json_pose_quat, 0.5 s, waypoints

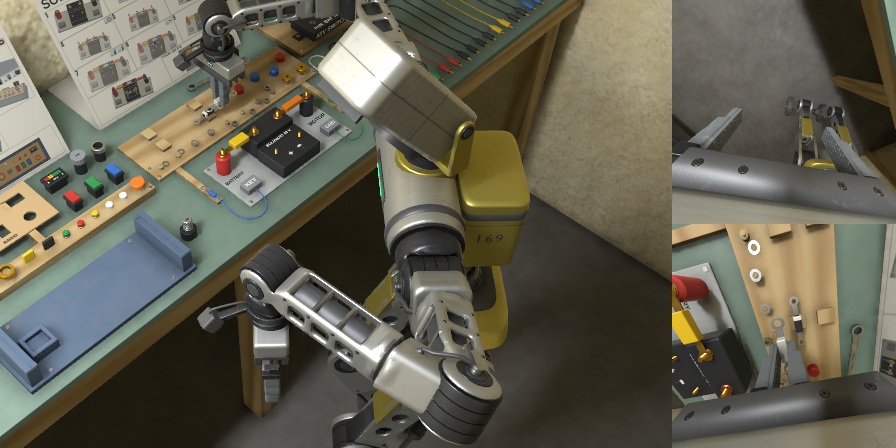R 402 -456 936, 1 0 -100, 70 -71 1, 11. L 293 312 1115, 0 0 -100, 0 -100 0, 110. Base. Camera 278 1031 2279, -6 -64 -76, -100 5 4
{"right": {"position": [0.402, -0.456, 0.936], "rotation": [0.003, 0.925, 0.381, 0.003], "gripper": 0.011}, "left": {"position": [0.293, 0.312, 1.115], "rotation": [0.000, 1.000, 0.000, 0.000], "gripper": 0.110}, "base": [0.000, 0.000, 0.000]}

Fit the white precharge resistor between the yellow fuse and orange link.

{"right": {"position": [0.316, -0.399, 0.956], "rotation": [-0.002, 0.924, 0.381, 0.002], "gripper": 0.000}, "left": {"position": [0.292, 0.312, 1.115]}}
